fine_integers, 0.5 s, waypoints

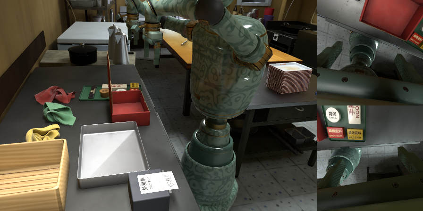R 358 -430 296, 1 -1 -100, 0 -100 1, 110. L 405 7 318, 0 -1 -100, 0 -100 1, 110. Base. Camera 792 1011 637, -35 -82 -46, -93 38 4
35832,-43018,29556,31313,-6,98,11000,40473,667,31790,31357,38,58,11000,0,0,0

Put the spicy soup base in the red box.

36312,-43429,29156,31417,-5,-24,11000,40878,70,31590,31428,15,-27,11000,169,61,-24
